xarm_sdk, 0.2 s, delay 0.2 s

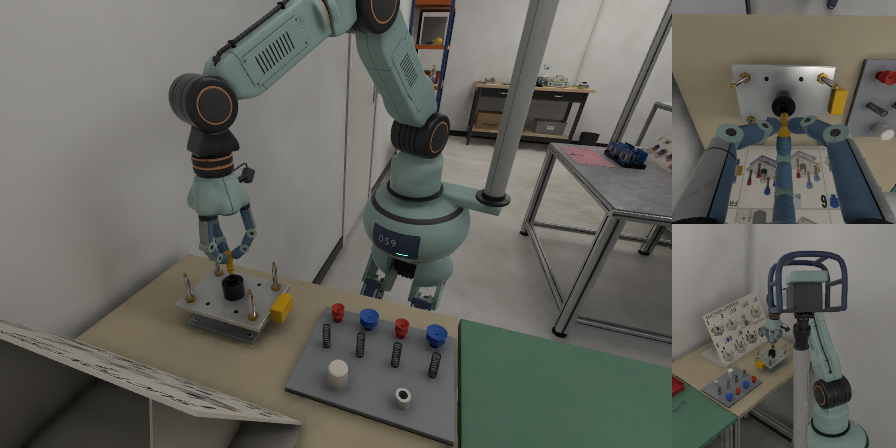R 540 -128 147, 1 0 -100, 26 97 0, 10, tips 0 -13 146, 12 7 145, -11 6 145. Base. Camera 839 289 469, -74 -47 -48, -55 84 2
arm.set_servo_cartesian([539.9, -127.8, 146.9, 179.9, 0.4, 165.0])
arm.set_gripper_position(62)
arm.move_thumb(0.0, -13.1, 145.6)
arm.move_index(11.7, 6.9, 145.3)
arm.move_middle(-11.3, 6.3, 145.3)
base.move(0.0, 0.0, 0.0)

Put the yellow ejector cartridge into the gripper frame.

arm.set_servo_cartesian([538.5, -129.2, 137.2, 179.9, 0.5, 165.0])
arm.set_gripper_position(0)
arm.move_thumb(0.0, -0.7, 139.2)
arm.move_index(-4.1, -2.2, 136.0)
arm.move_middle(4.5, -2.4, 136.0)
base.move(-0.1, 0.2, 0.0)
